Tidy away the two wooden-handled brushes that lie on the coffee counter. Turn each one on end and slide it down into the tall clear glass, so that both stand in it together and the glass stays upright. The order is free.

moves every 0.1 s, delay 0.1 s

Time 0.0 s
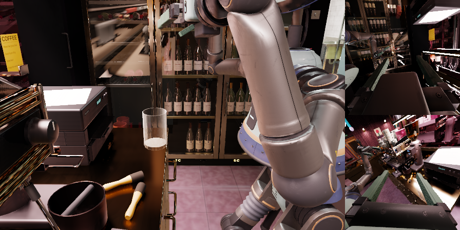C520 R516511492447525419431543558080e557559574 L507506392470520593405495470080e552560333

hold
L498506503499497499500
L495515508498492497500
L491523512497486495500
L489529513496480493500
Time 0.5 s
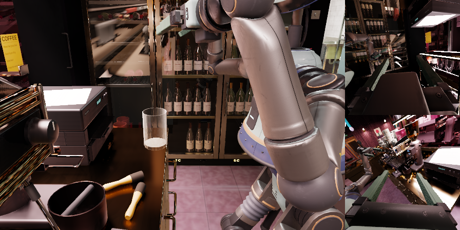C520 R516511492447525419431543558080e557559574 L505512395460524588409498459080e556562331

L488533513494476492500
L487535513493474491500
L487537513493473490500e510487493
L488540513493473490495e496488500
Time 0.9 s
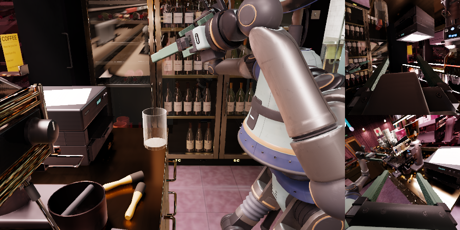C520 R516511492447525419431543558080e557559574 L499527401435539565430503428080e565559326

L488542513493473490500
L488545514494472489491
L487546514495472490500
L487549514495472491494
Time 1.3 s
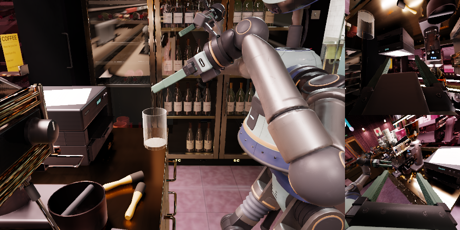C520 R516511492447525419431543558080e557559574 L495544407423553536460504408069e557557329

L488551514495471493500
L488553515496471494494e457505545
L487554515497472495500e465499542
L488552512497473496497e472494538
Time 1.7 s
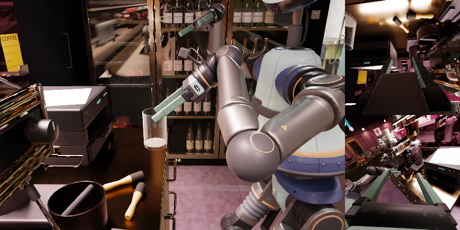C520 R516511493447525419431543558080e557559574 L489569414422563495507500400057e533558351

L488552511498474497500e475490541
L488552511498474497500e478489540
L488549509500476497500e483493537
L490542507502479497500e488496531
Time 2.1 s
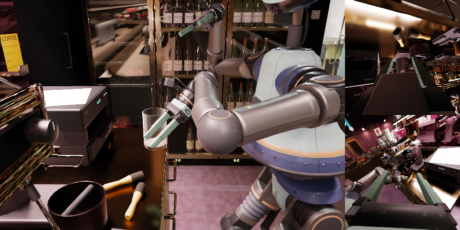C520 R516511492447525419431543558080e557559574 L484588418431565468540496408054e525555364

L493534504504487496500e494498517
L494521503506498496500e500497499
L496512501505503497500e503499490
L499505500e502500494
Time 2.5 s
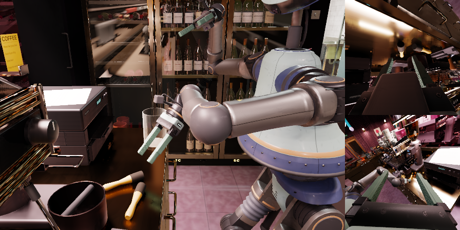C520 R516511492447525419431543558080e557559574 L480601420440570462552499415054e522553372

L500501501501501500500
hold
L500500500501500500494
L498507499e500498499
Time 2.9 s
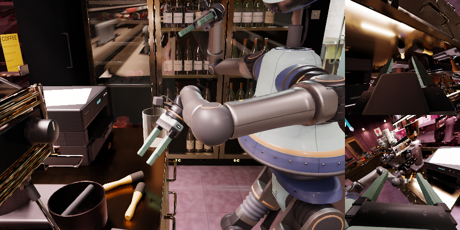C520 R516511492447525419431543558080e557559574 L480601420440571464551500414051e522553370

L494518497501501500491e500492498
L491524495501502501500e501495496
L490525494
L492521495
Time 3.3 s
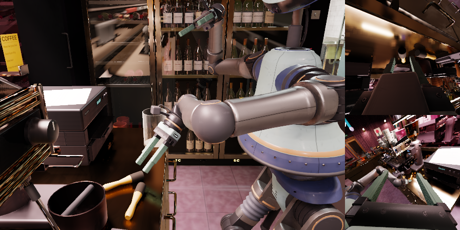C520 R516511492447525419431543558080e557559574 L477609419438571466549501413042e523551369

L494515497
L497508498
L499503499
hold
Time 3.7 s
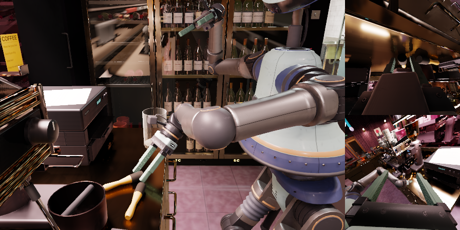C520 R516511492447525419431543558080e557559574 L475615417439571466549501413042e523555369

L500500500500500500460
L500500501500500500460
L500500501500500500464
hold
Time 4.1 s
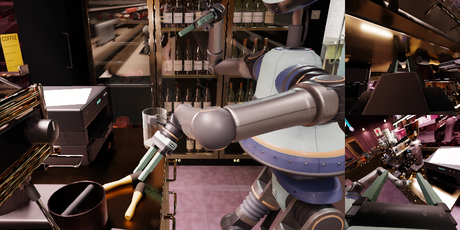C520 R516511492447525419431543558080e557559574 L475615418439571466549501413025e523555369

hold
hold
L500488501501501500500
L499475502503500501500
L499466504511498504500
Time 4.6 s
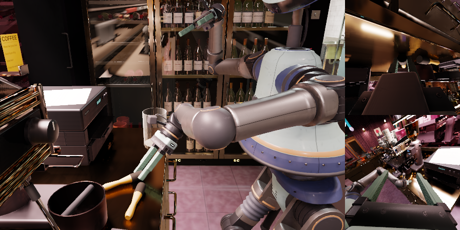C520 R516511492447525419431543558080e557559574 L475613418438571467549502413024e523554369

L499462508519495508500
L500462512525494508500
L500464514527493507500e509495480
L501465516528493505500e508494484
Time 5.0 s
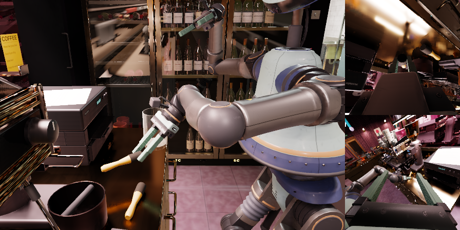C520 R516511492447525419431543558080e557559574 L475597421433572482552528420024e526550361

L501465518529493503500
L502467520529493499500
L502468522529493497500
L502468524528493494500
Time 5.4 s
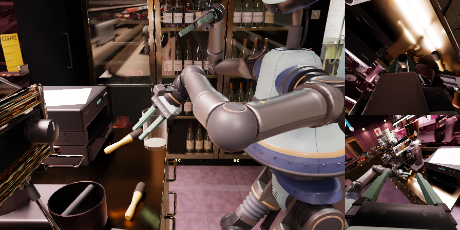C520 R516511492447525419431543558080e557559574 L476580430432573509560562450024e529549355

L503469525528493492500
L505470528527493490500
L505472529526492487500
L505473530525493485500e493498513
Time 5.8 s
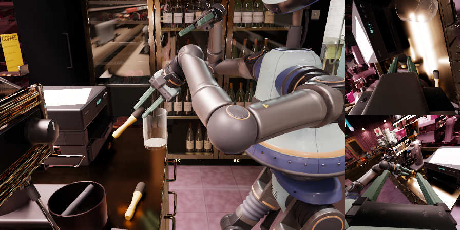C520 R516511492447525419431543558080e557559574 L477567441439573532572567484024e528550358

L506474531524493483500e492498516
L507476532521493481500e490497521
L507480533519493480500e490496523
L506484529515494482500e492496520
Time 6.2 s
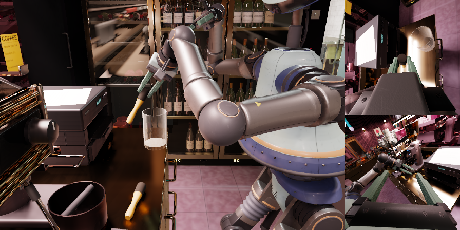C520 R516511492447525419431543558080e557559574 L480558453452573549586549510024e525549363

L504490521510496486500e494501517
L504492519508496488500e493514525
L504493522508496487500e491536551
L505495526508496485500e495547575
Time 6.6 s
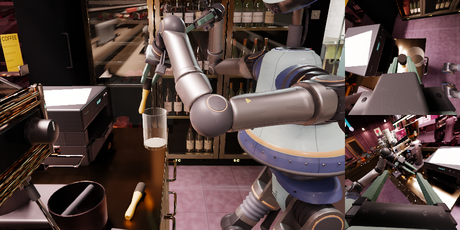C520 R516511492447525419431543558080e557559574 L482551465467573560594522525024e520555380

L505500528506496484500e504540577
L505504525504496488500e507522557
L504505519501498495500e506509531
L502503510500499498500e503503513
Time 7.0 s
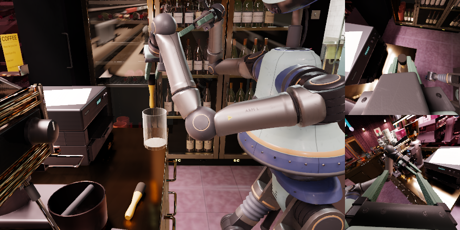C520 R516511493447525419431543558080e557559574 L484551475478573565595501531024e521565402

Le501501504
L500500500
hold
L500503501
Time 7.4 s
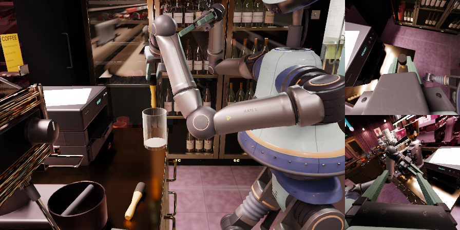C520 R516511492447525419431543558080e557559574 L484552477479573565595499532024e522566405

L500512502
L499522502
L499532503
L499539503
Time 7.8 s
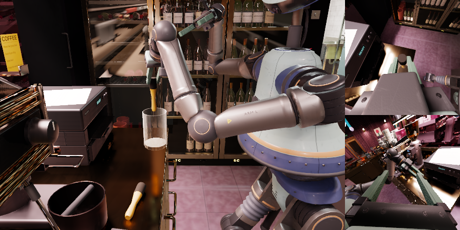C520 R516511492447525419431543558080e557559574 L484558478479573565595499532024e524573404

L499542503
L499542503500500501500
L499537503
L500532502499500500500
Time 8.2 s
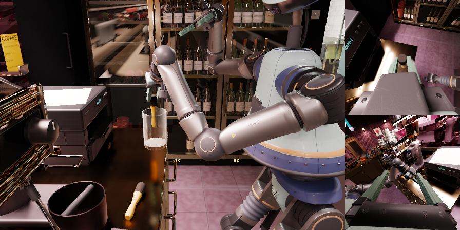C520 R516511492447525419431543558080e557559574 L484574479478573565595500532024e528582402

L500524502
L499516501
L499509500
L500505500
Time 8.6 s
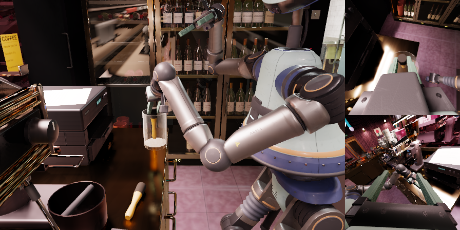C520 R516511492447525419431543558080e557559574 L483586480478573564595500532024e531588400

hold
hold
hold
L500500500500500500510
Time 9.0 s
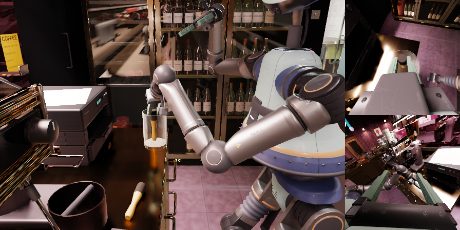C520 R516511492447525419431543558080e557559574 L483586480478573564595500532024e532589400

L500500500500500500506
hold
hold
hold
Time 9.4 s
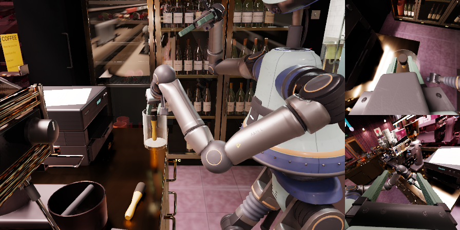C520 R516511492447525419431543558080e557559574 L483586480478573564595500532030e532589400

hold
hold
hold
hold
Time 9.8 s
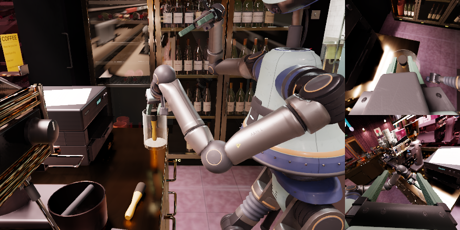C520 R516511492447525419431543558080e557559574 L483586480478573564595500532030e532589400

hold
L501494497
L502486493
L502476484499499503500
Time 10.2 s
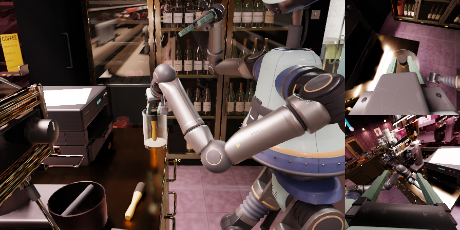C520 R516511492447525419431543558080e557559574 L484584479478573564595501532030e531588399

L502470475497499507500
L499476469492498516500e495493483
L495487465486496523503
L493496464481495524500
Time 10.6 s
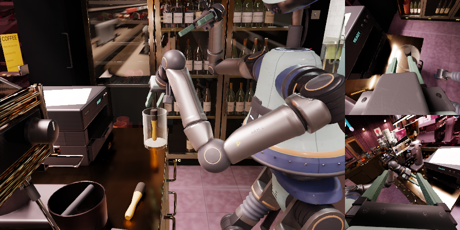C520 R516511492447525419431543558080e557559574 L484574468464573557592519534030e529585395

L492500463478495522511
L492503462475495518500
L493505462473495514518
L494507462471495510500
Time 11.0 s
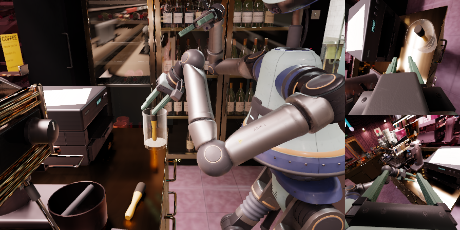C520 R516511492447525419431543558080e557559574 L480575450436573524577560524032e527579383

L495509463470495506522e490470485
L496510464469495501500e487456484
L497511465469495497500e487443486
L498513465470495492500e490440493
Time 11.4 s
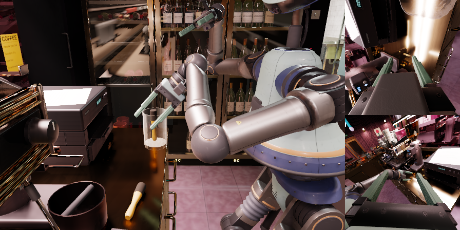C520 R516511492447525419431543558080e557559574 L479579437432573490573569503054e523568378

L499515464471495488500e494444501
L500516467474495484500e497459509
L501517470477495481500e498469514
L502520472480495478500e499475516
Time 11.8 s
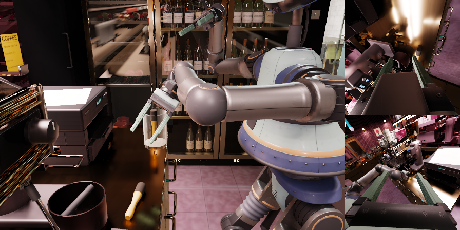C520 R516511492447525419431543558080e557558574 L479587420452572450587545481054e520542379

L503521476483495476500e499481519
L503521481487495476500e499488520
L503520486491496479500e499494519
L502520491496498485500e499498515
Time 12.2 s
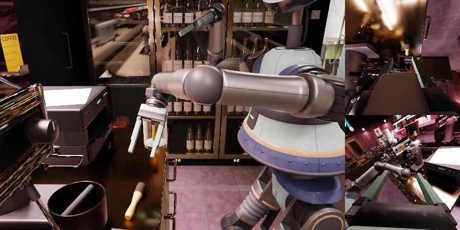C520 R516511492447525419431543558080e557558574 L479595412478572434597513482054e520536386

L501520494498499491500e499501511
L501513497499499496500e500501505
hold
hold
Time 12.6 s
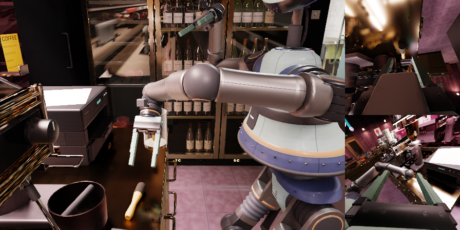C520 R516511492447525419431543558080e557558574 L480601409488571431599500483054e519536391

hold
L499512494500500500495e501498498
L498524487501501499488e500502495
L498528484
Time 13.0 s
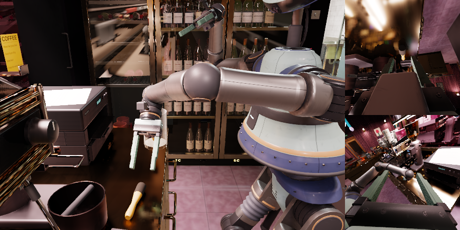C520 R516511493447525419431543558080e557558574 L480606407488572431599500483042e519537390

L498526485
L498520489
L499513493500500500500
L500506497
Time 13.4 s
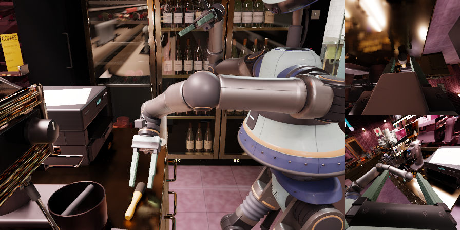C520 R516511492447525419431543558080e557558574 L479615402488572432598499483042e519541387

hold
hold
L500500500500500500460
hold
hold
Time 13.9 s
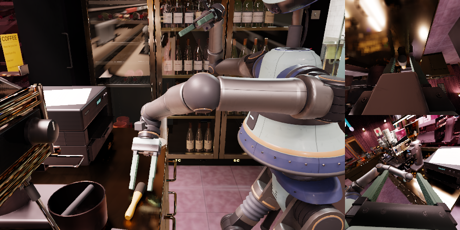C520 R516511492447525419431543558080e557558574 L479616401488572432598499483033e519541387

hold
hold
hold
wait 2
L500488501
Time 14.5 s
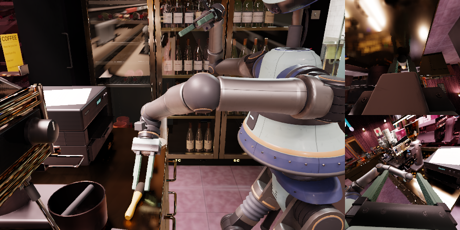C520 R516511492447525419431543558080e557558574 L479616401488572432598499483024e519541387

L499475502500500503500
L498466505503502511500
L497461509506503519500
L496460513510504523500
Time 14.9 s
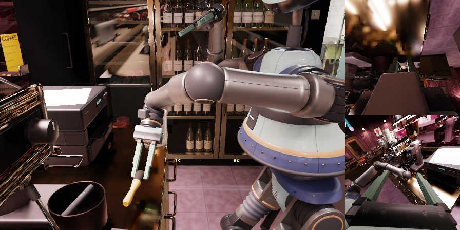C520 R516511492447525419431543558080e557558574 L478605403479572434597511480024e520535384

L496461516514504525500
L497464519518504523500
L498465523521505520500e510495471
L499466526523505517500e505523465
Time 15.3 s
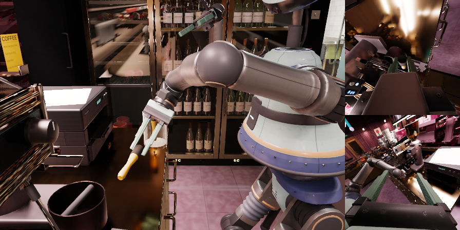C520 R516511492447525419431543558080e557558574 L477588411449573453586548482024e525523374

L499467527525505515500e501544468
L500468528527504511500e501546475
L501469531529504507500e501541485
L503471533529504503500e499538495
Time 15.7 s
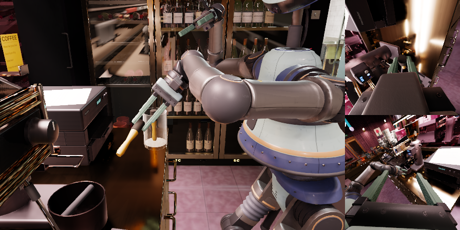C520 R516511492447525419431543558080e557558575 L477573423433573487574568500024e527537361

L504472535529505499500e498536503
L504474537529505495500e496534511
L505476538528505491500e494531520
L508477541527505487500e492530530
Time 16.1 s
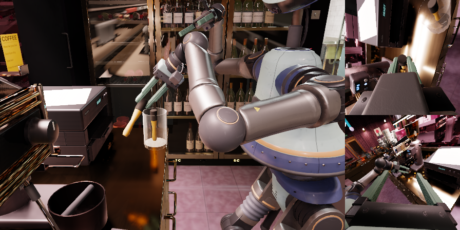C520 R516511492447525419431543558080e557558575 L479561438436573524577559524024e526552362

L509479540524504484500e491527541
L509482541522504481500e492523551
L509486541519504479500e495520556
L509491538514504480500e499514556
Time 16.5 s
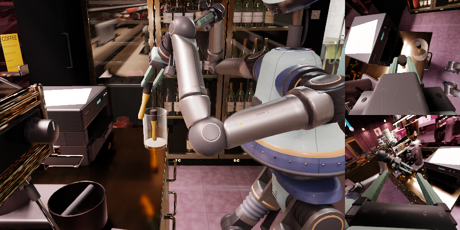C520 R516511492447525419431543558080e557558575 L483552458462573556592521534024e521566386

L509496534510503483500e502509551
L507500529506502489500e504506539
L504504522502501495500e504504525
L502503512501500498500
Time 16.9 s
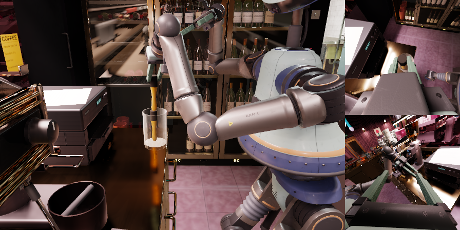C520 R516511493447525419431543558080e557558575 L486551470477573565595501532024e522569400

L501502504
hold
hold
L500509502
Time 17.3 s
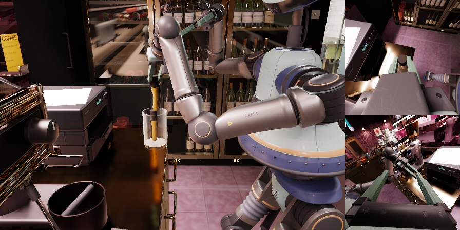C520 R516511492447525419431543558080e557558575 L486552472478573565595500532024e523570404

L500520504
L500530504
L500537503500501500500
L500542503
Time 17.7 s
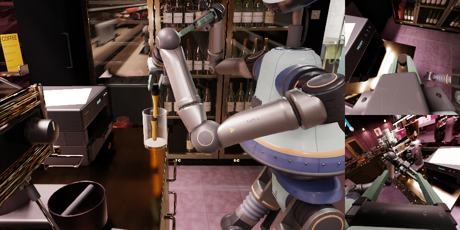C520 R516511492447525419431543558080e557558575 L486564473478573565595500532024e526578402

L499542502500501500500
L500539501
L500532501
L500523501
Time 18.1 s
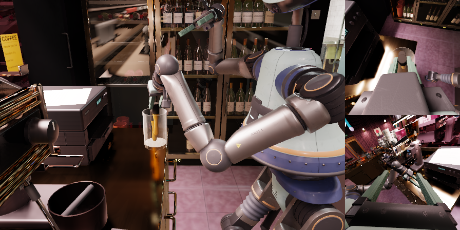C520 R516511492447525419431543558080e557558575 L486581474479572565595500531024e532589399

L500517500
L500510500
L500506500
L500503500
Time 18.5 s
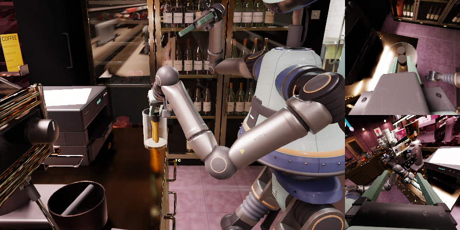C520 R516511492447525419431543558080e557558575 L486586474479573565595500531024e534592397

hold
hold
L500500500500500500510
L500500500500500500506
hold
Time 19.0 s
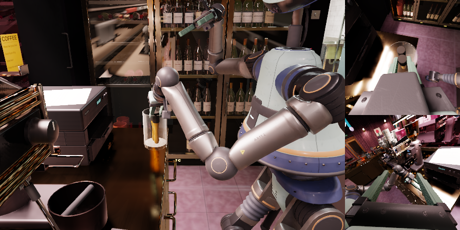C520 R516511492447525419431543558080e557558575 L486586474479573565595500531024e534592397

hold
L500499500
L500494498
L502488495
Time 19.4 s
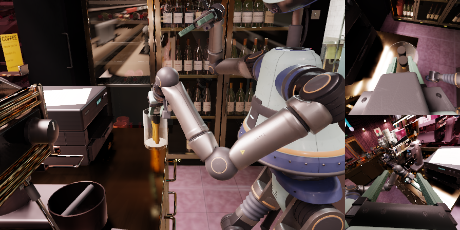C520 R516511492447525419431543558080e557558575 L486586474479573565595500531030e534592397

L504478489e494493501
L505470483500500500540
L507466477502500501540
L509468471503500501540
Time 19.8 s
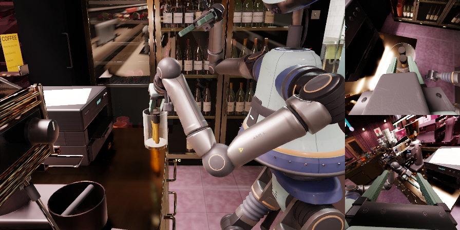C520 R516511492447525419431543558080e557558575 L488576468478572566595501531038e531588396

L510474470503500501538
L509482472503500501500e498496481
L507488477e499495476
L505492483501501500500e499495477
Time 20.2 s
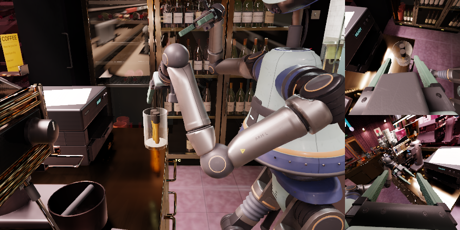C520 R516511493447525419431543558080e557558575 L492566456477569569595501531074e530586388

L503496491e499496485
hold
hold
hold
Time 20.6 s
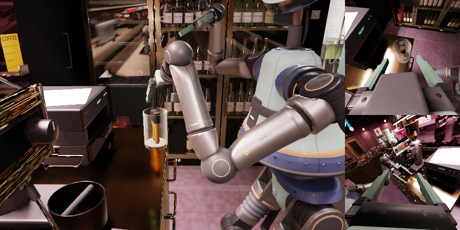C520 R516511492447525419431543558080e557558575 L493564453477568570595501531080e530585384

hold
hold
hold
hold
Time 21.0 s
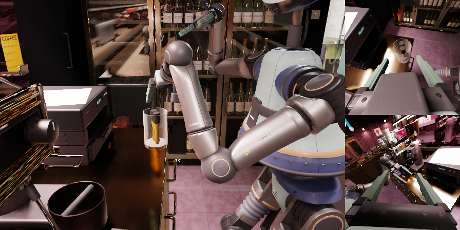C520 R516511492447525419431543558080e557558575 L493564453477568570595501531080e530585384

hold
hold
